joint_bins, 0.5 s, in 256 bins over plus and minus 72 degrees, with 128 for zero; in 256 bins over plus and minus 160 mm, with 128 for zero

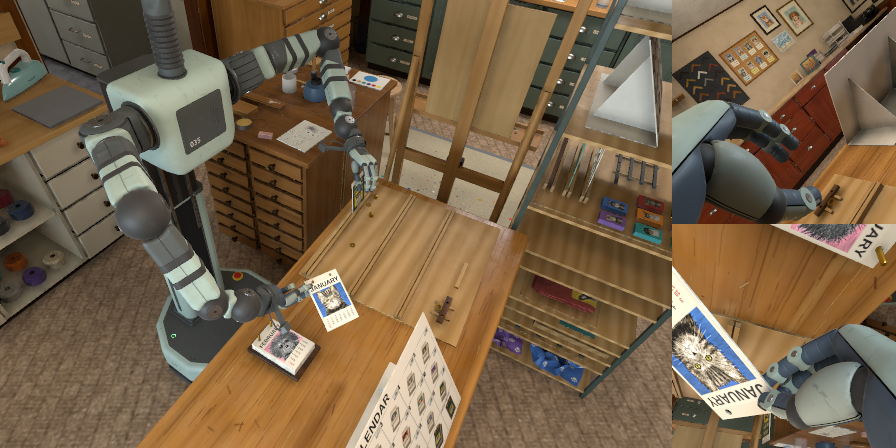R joints 101 26 11 82 -43 -29 120, 531 -101 179, 36 93 -2, -37 13 -92, 0, tips 13 34 104, 21 43 105, 4 43 106, -8 32 49. L joints 119 75 26 123 -18 9 -89, 495 216 269, 42 -42 -80, -76 32 -57, 33, tips 13 -17 104, 20 -62 105, 5 -62 105, -8 -34 56. Torso joints 820. Base. Camera 915 -620 1048, -37 61 -71, 83 55 4

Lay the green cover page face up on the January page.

105 140 126 90 112 104 99 0 128 128 128 128 128 128 128 128 128 128 128 128 146 171 140 137 188 134 134 104 128 128 128 128 128 128 128 128 128 128 128 128 129 128 128 128
